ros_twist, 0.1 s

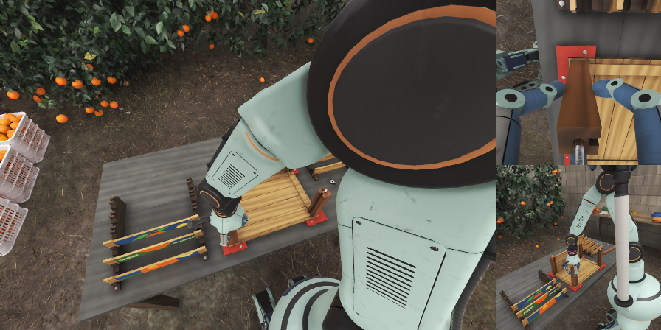R 266 171 124, 0 0 -100, 87 -48 0, 34, tips 0 -25 146, 23 13 146, -21 12 146. Base. Head -18 52. Camera 44 186 721, 59 -20 -79, -32 -95 0

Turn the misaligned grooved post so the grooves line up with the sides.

twist: {linear: {x: 0.000, y: 0.000, z: -0.006}, angular: {x: 0.00, y: 0.00, z: 0.00}}
gripper: {position: 0.034}
thumb: {thumb_x: 0.000, thumb_y: -0.050, thumb_z: 0.013}
index: {index_x: 0.052, index_y: 0.046, index_z: 0.017}
middle: {middle_x: -0.050, middle_y: 0.037, middle_z: 0.009}
cmd_vel: {linear: {x: 0.000, y: 0.000}, angular: {z: 0.00}}
head: {pan: 0.00, tilt: 0.00}
